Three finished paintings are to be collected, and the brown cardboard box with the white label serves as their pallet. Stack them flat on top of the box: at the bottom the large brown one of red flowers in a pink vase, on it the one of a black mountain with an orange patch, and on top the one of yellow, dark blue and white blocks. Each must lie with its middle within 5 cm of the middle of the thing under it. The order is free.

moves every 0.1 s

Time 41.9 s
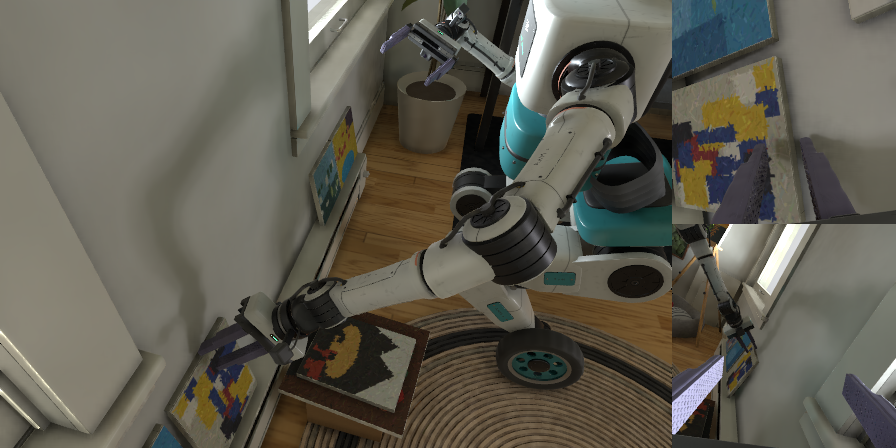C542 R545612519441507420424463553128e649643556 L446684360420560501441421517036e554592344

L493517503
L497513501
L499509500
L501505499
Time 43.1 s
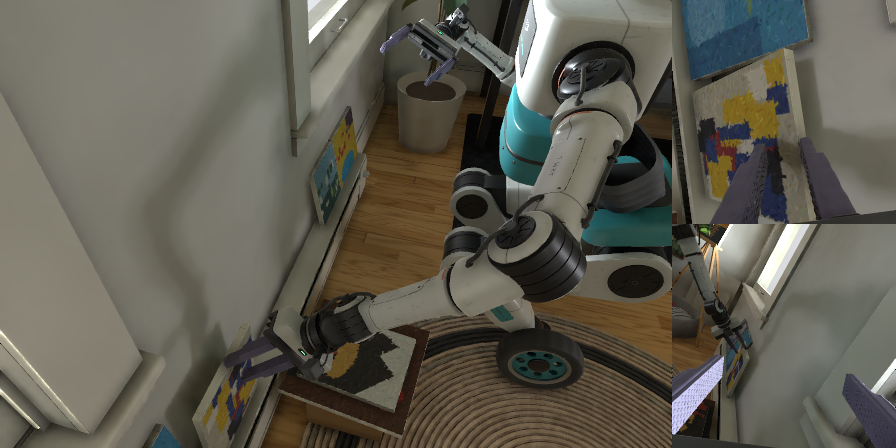C542 R545612519441507420424463553128e649643556 L459688356420560501441421517036e561594339

L515497495
L510495497
L510503496499500497500
L514517495498500493500
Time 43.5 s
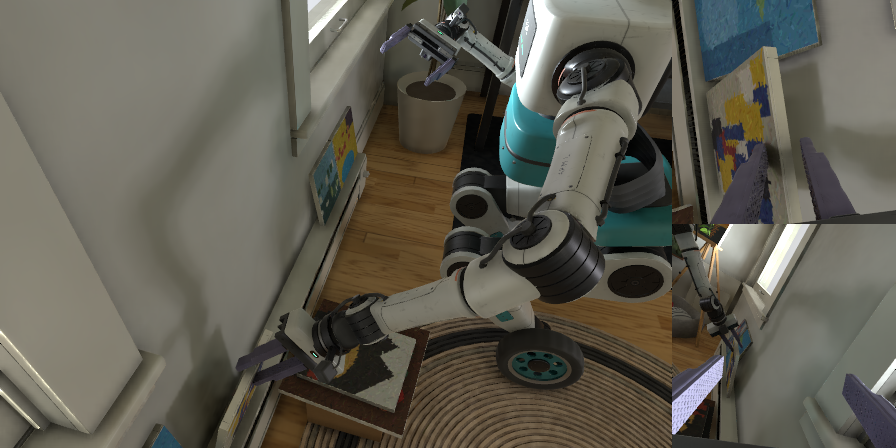C542 R545612519441507420424463553128e649644556 L464689355422562500439423518036e564591337

L518528494497500490500
L522533494497500489500
L525529493497500491500
L527523493498500494500
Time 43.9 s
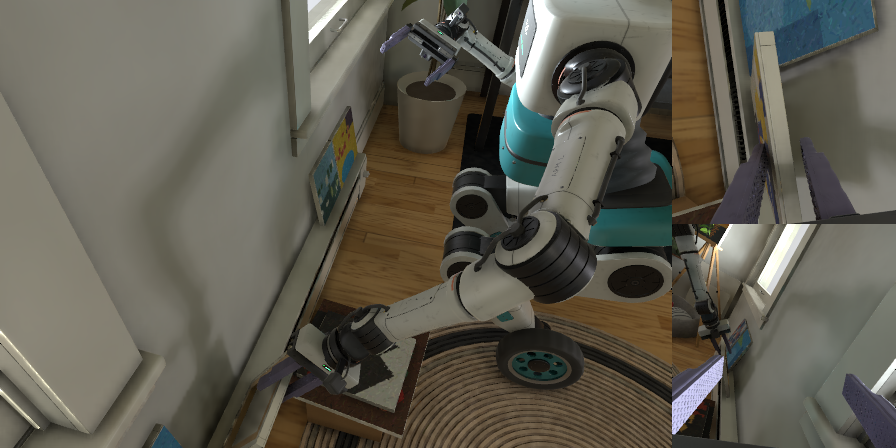C542 R545612519441507420424463553128e649643556 L474701352431573498429433521036e563593338

L523517494
L515512495500500499500
L507506497
hold
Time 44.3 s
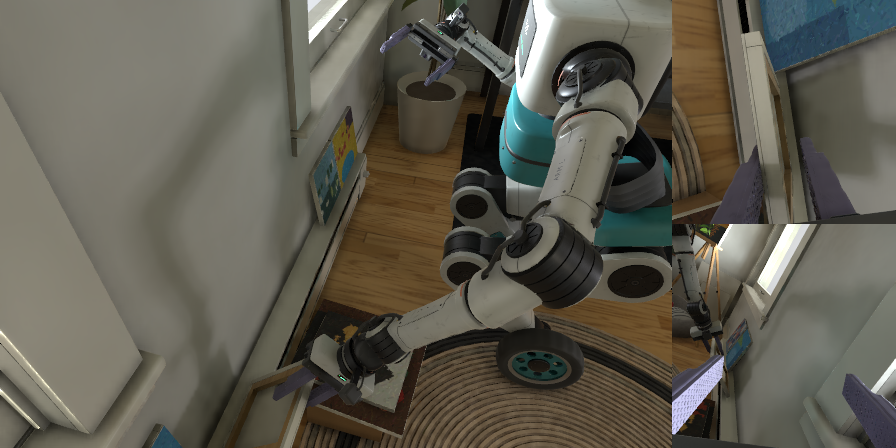C542 R545612519441507420424463553128e649643556 L480706350432574497428434521036e565594337

hold
L500500500500500500464
hold
hold
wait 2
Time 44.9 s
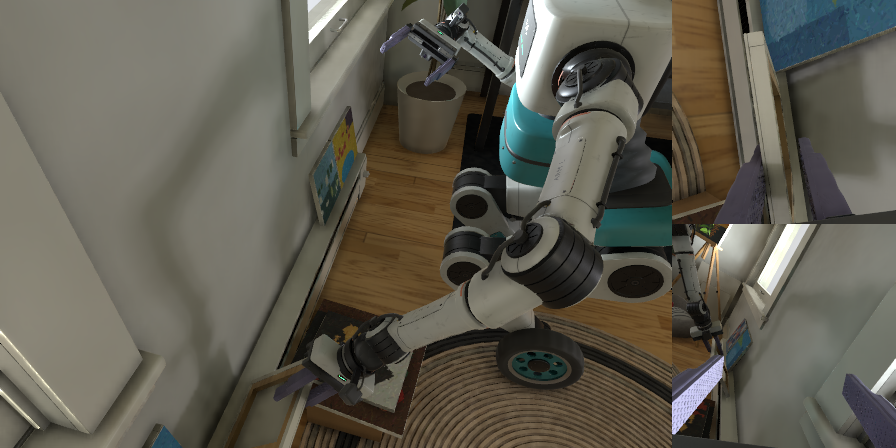C542 R545612519441507420424463553128e649643556 L480706350432574497428434521021e565594337

hold
hold
hold
L500498500
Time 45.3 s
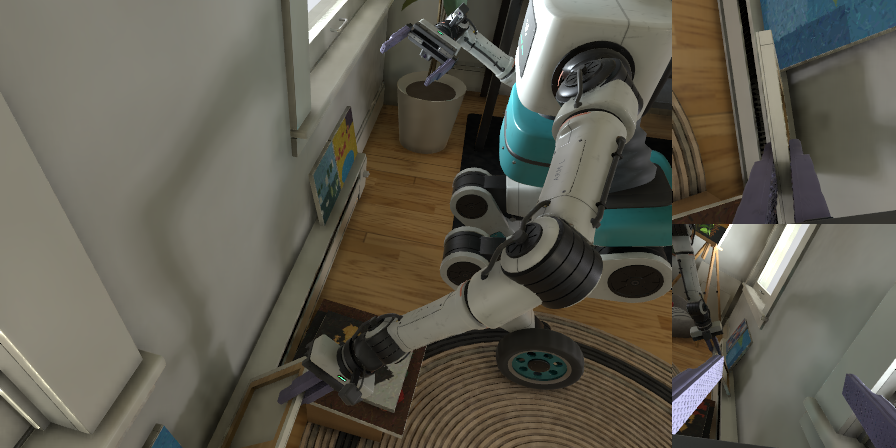C542 R545612519441507420424463553128e649643556 L480706350433574498427435521013e565594337

L499493501
L498486501
L496479501
L496474500
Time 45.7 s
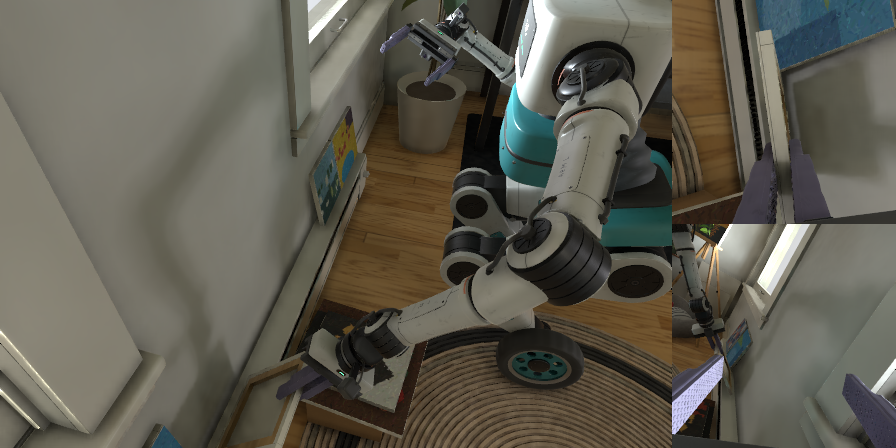C542 R545612519441507420424463553128e649643556 L479701350433574497427435521013e566590336

L496476501
L497483501
L498491501
hold
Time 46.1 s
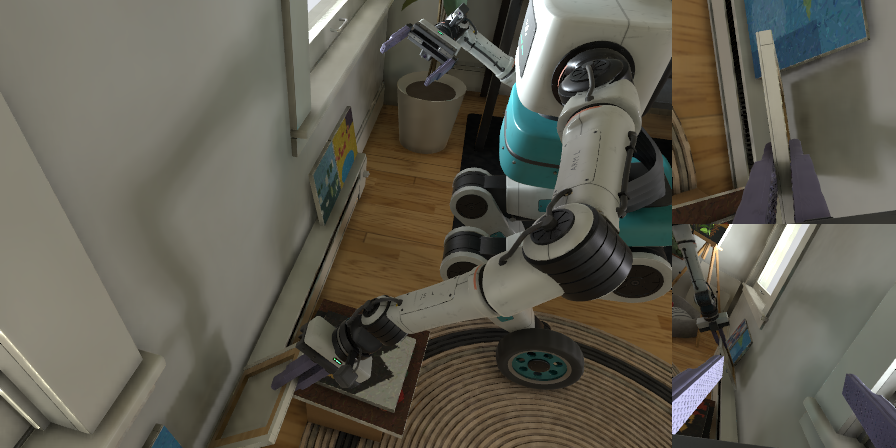C542 R545612519441507420424463553128e649643556 L478693351433574497427435521013e568586334

L500499500
hold
L501499500
L507497498
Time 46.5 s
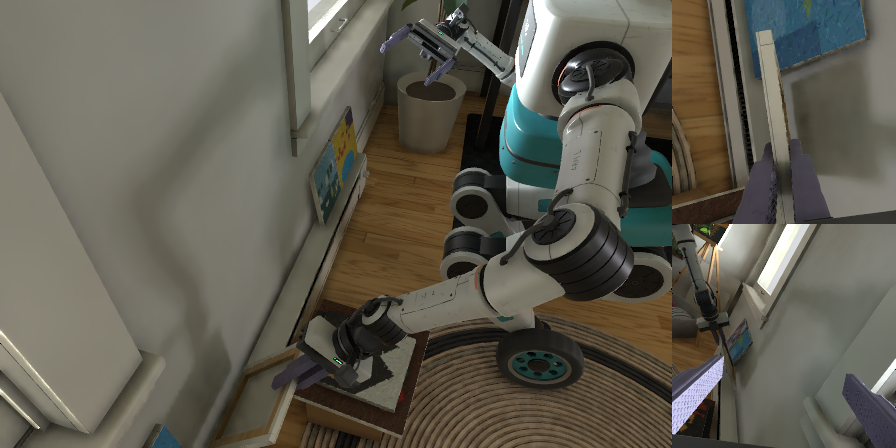C542 R545612519441507420424463553128e649643556 L478693351433574497427435521013e568586334

L514494496
L522491493
L528490492499501501500
L527491492492507501500
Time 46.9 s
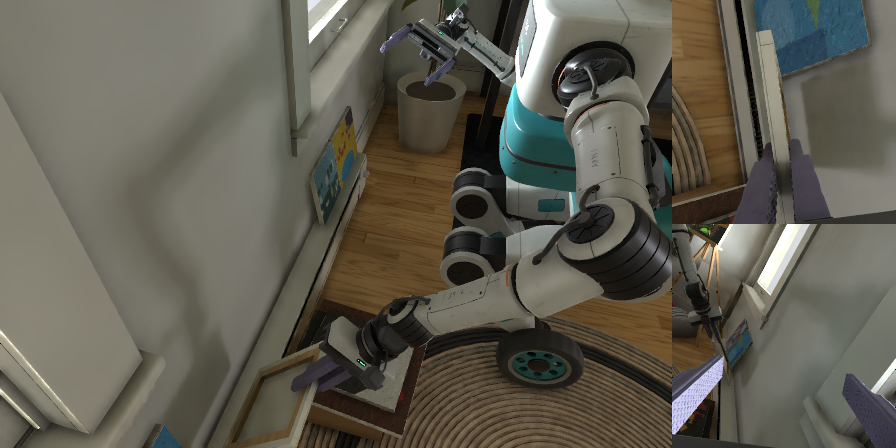C542 R545612519441507420424463553128e649643556 L489690348432573497428435524013e575582331

L524494494484514501500
L524498496479519502500
L524501499477522502500
L524505503476523501500
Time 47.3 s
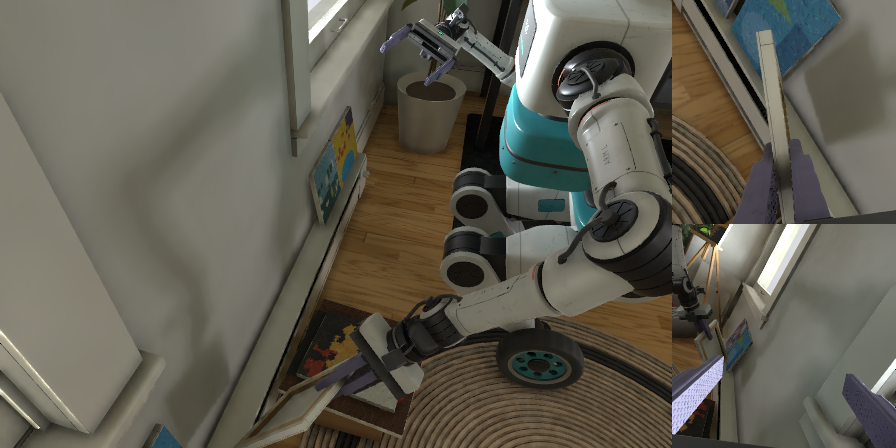C542 R545612519441507420424463553128e649643556 L499689347429571494442448563013e580578329

L522507506477524501500
L520510509478525502500
L518512510478525502500
L517512511478524503500
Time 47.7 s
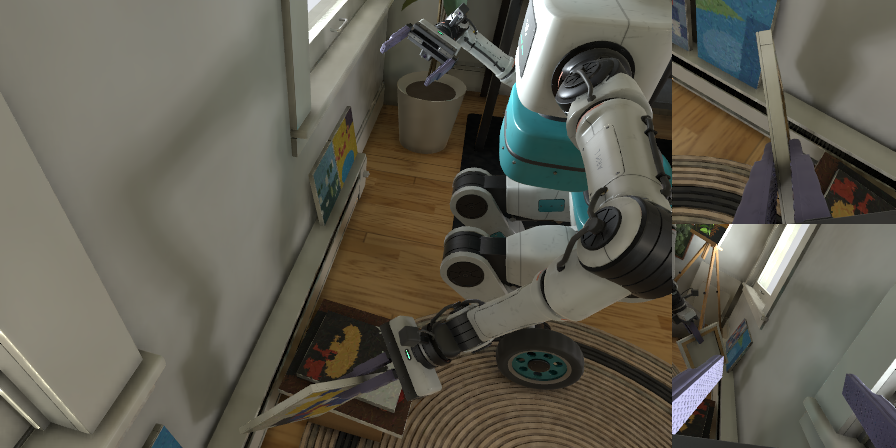C542 R545612519441507420424463553128e649643556 L508694350426567497473474593013e579580330

L515512513478525504500
L515512514478525505500
L513512515479525505500e488514505
L512511516479524506500e489515506
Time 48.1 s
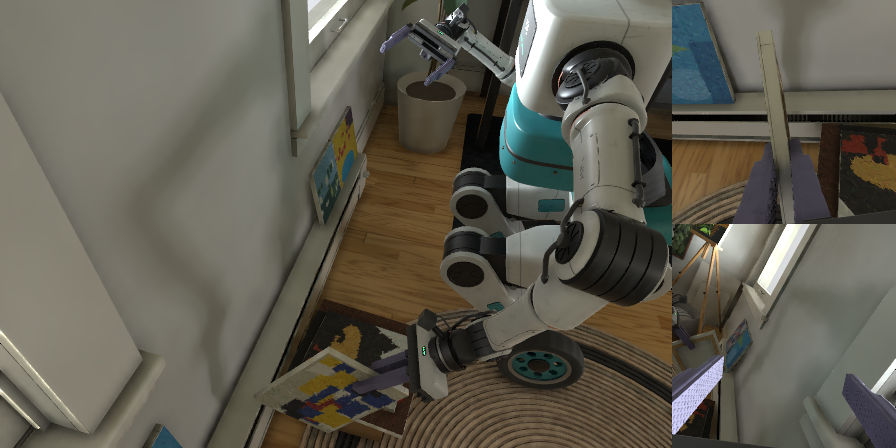C542 R545612519441507420424463553128e649643556 L514699357421562505512506599013e575585331

L510509518479524508500
L513511518479524509500
L511509521479524511500
L511509523479523512500
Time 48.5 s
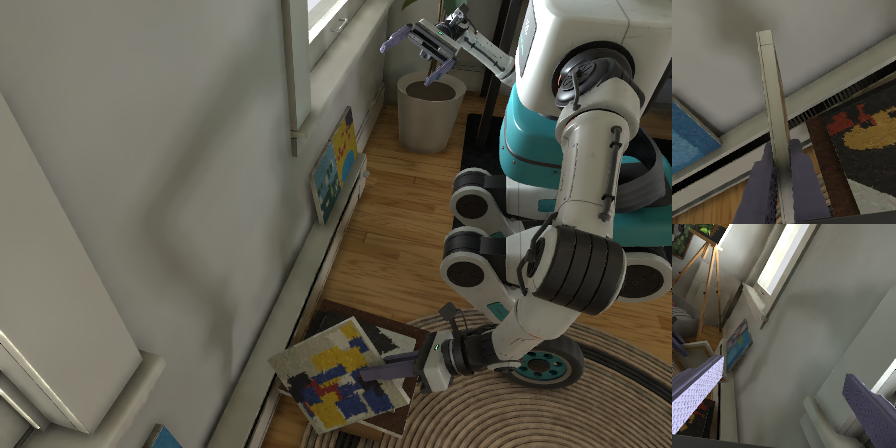C542 R545612519441507420424463553128e649643556 L518703366417553516542541581013e571594335

L512509524480523512500e498523508
L513509526480523513500
L514510527480522515500
L513512530480522516500
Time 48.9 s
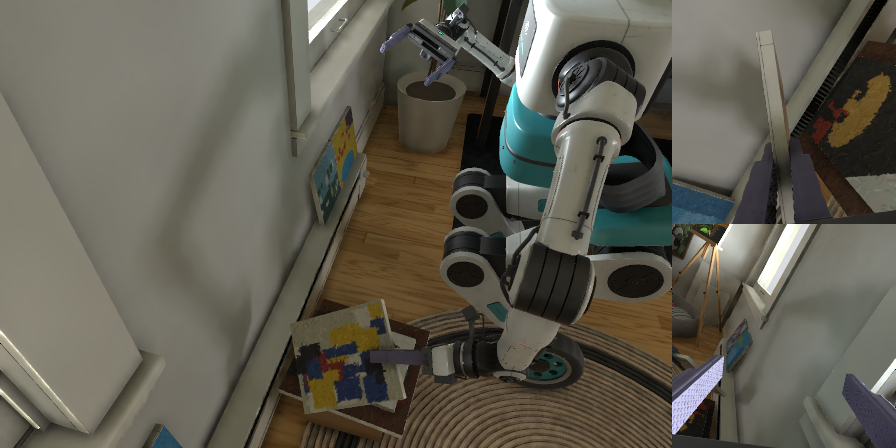C542 R545612519441507420424463553128e649643556 L524708377415542531552571547013e569605339

L514514529480522516500
L514517528481521515500
L514521526482520515500
L511523521483517513500
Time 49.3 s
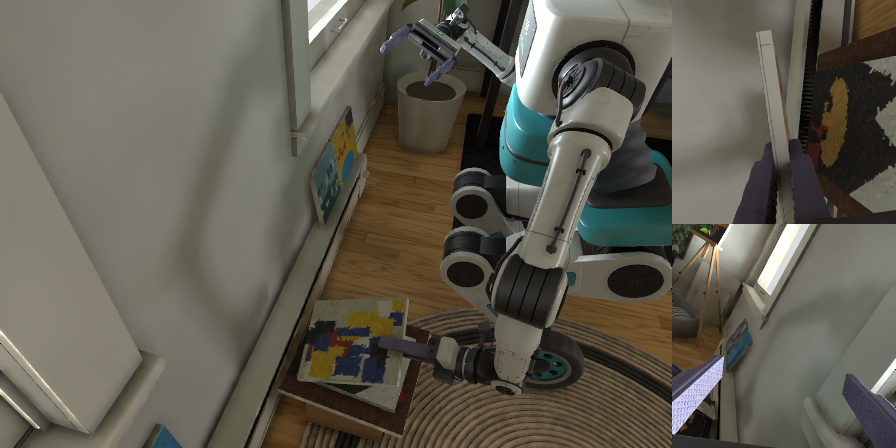C542 R545612519441507420424463553128e649643556 L530716389419534548542590508013e569619347

L508523514485514510500e508523514
L505521507488510508500e508518512
L503518503492507505500
L501510502496504503500
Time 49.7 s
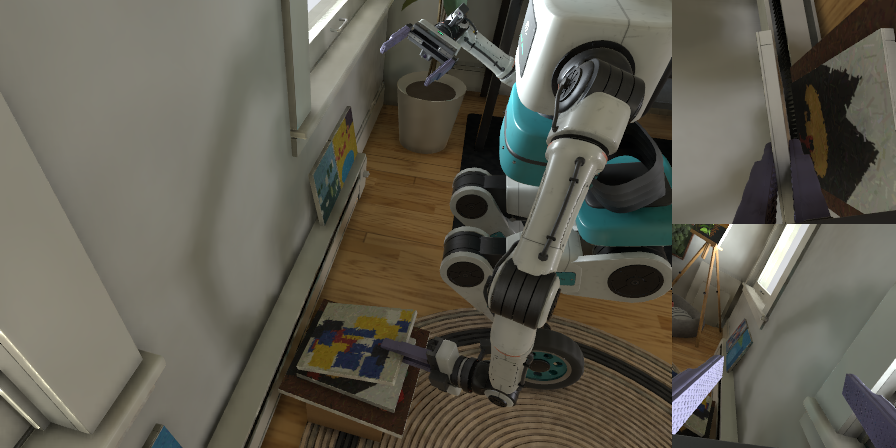C542 R545612519441507420424463553128e649643556 L532725392423534554532594488013e572627353

hold
hold
hold
L499499499
hold
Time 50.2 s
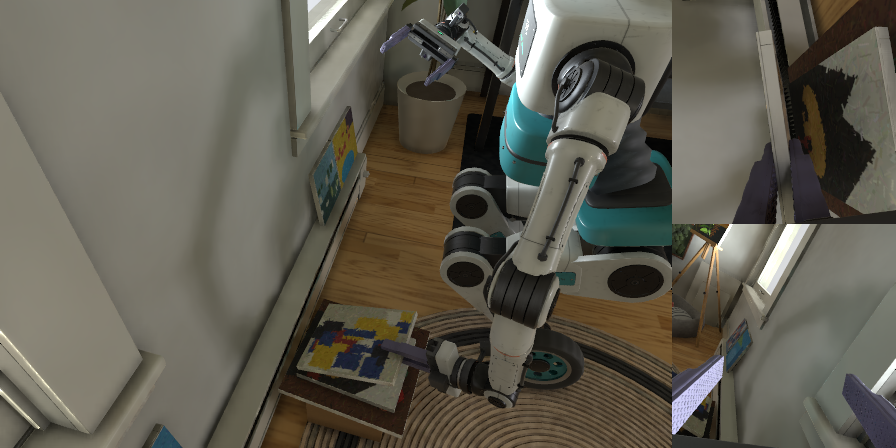C542 R545612519441507420424463553128e649643556 L532725392423534554532594487013e572628354

L500502499
L501508499
L501510500
L500507500
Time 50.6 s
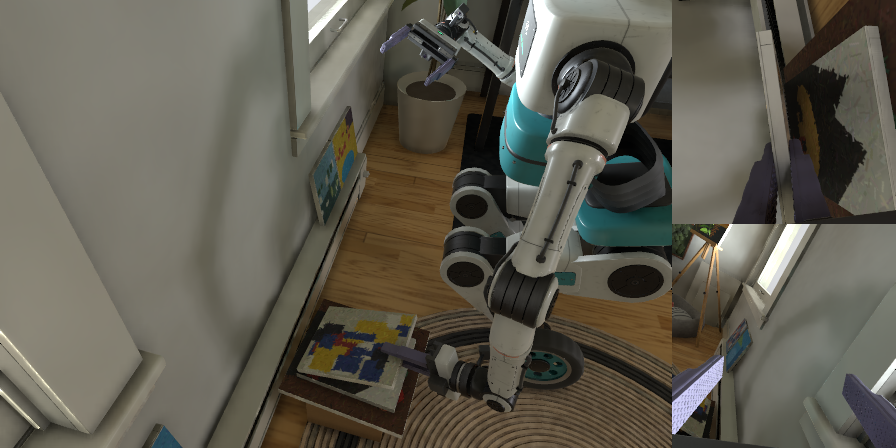C542 R545612519441507420424463553128e649643556 L532728392423533554532594487013e573631356

L500504500500499500539
hold
hold
hold
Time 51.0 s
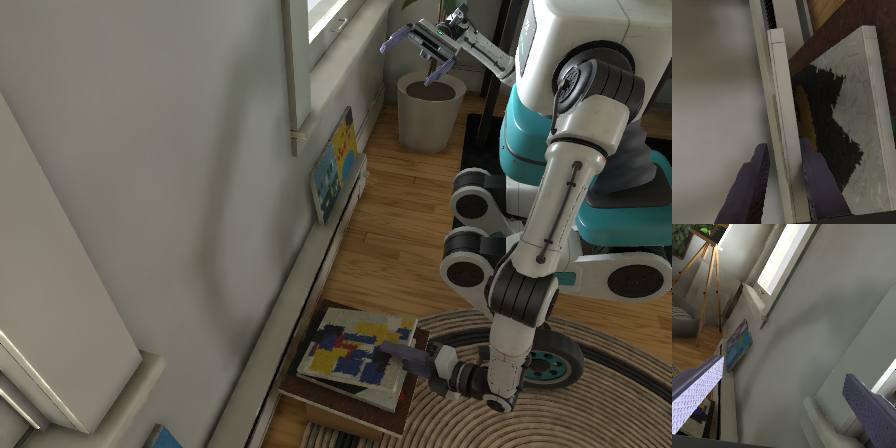C542 R545612519441507420424463553128e649643556 L532729392422533553532594488043e574632357

hold
hold
L501500499500500498500
L503499497498500496500
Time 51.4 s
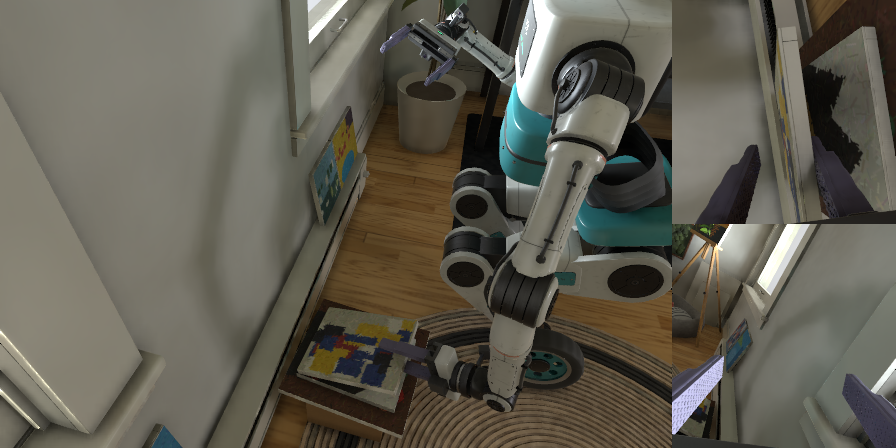C542 R545612519441507420424463553128e649643556 L532729392423535553533593487052e574631357

L507503495497500493500
L512513492497501491500
L515520490497501491500
L517521490496500491500
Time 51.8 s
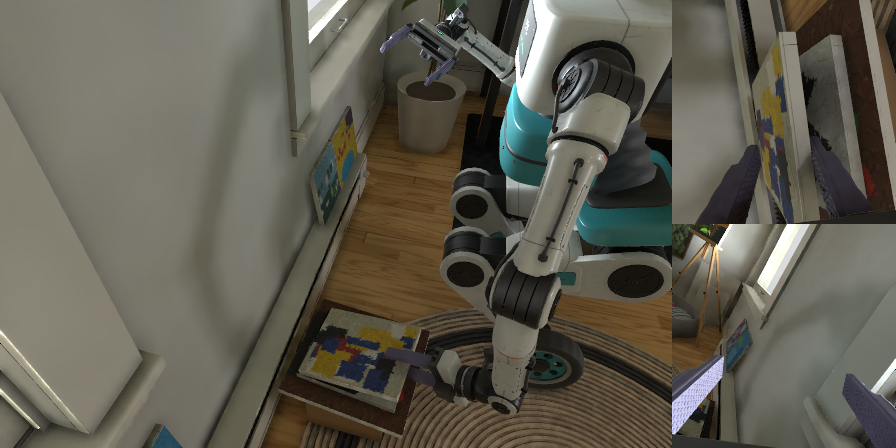C542 R545612519441507420424463553128e649643556 L537735388428547552545588483052e573629354

L516518491496500491500
L513514491497500492500
L509510493498500494500
L505506496498500496500
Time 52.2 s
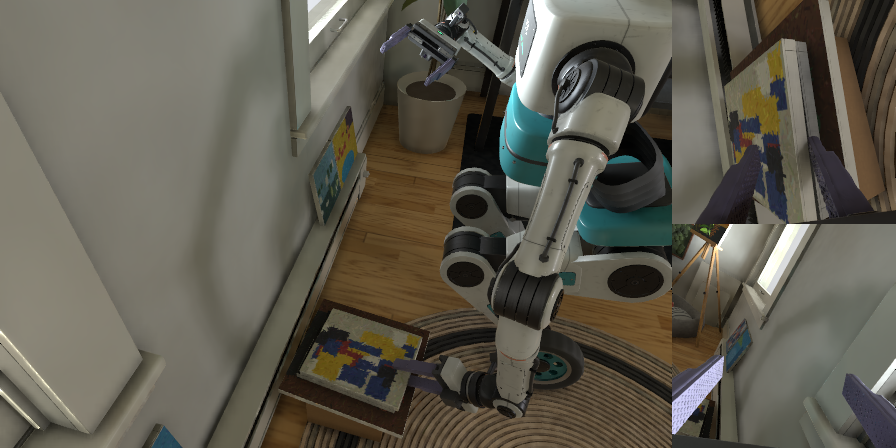C542 R545612519441507420424463553128e649643556 L543740385433556549553582479052e574629354

L506502496
L510498492e507497493
L512497491e508497493
Le504498497
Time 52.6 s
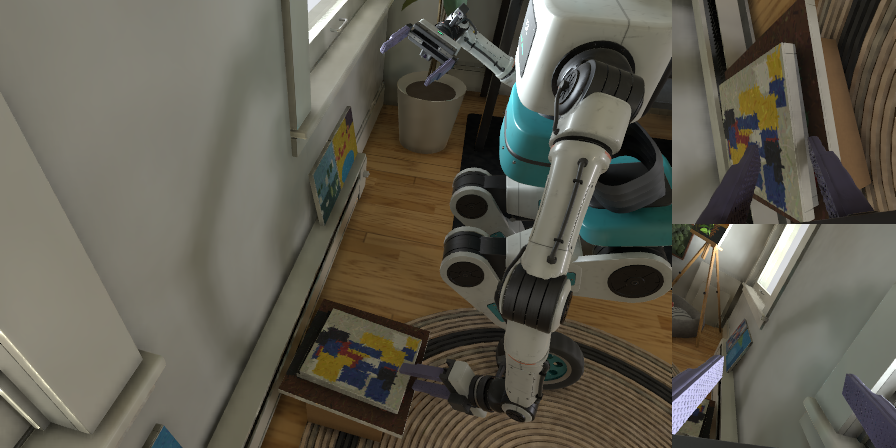C542 R545612519441507420424463553128e649643556 L546740382434557549554581479052e575628352

hold
hold
hold
L502492498
L504483497500500500540
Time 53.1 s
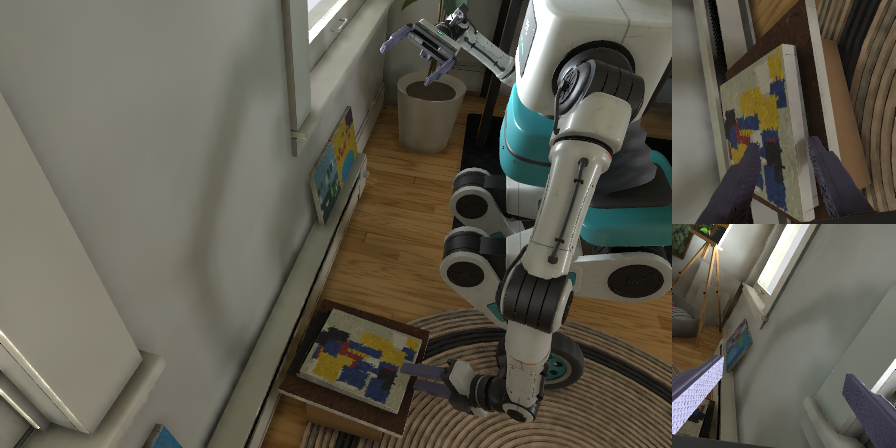C542 R545612519441507420424463553128e649643556 L547739382434557549554581479052e576627351

L505474495500500500540
L505468496500500500540
L505462496500500500540
L504458497501500500540
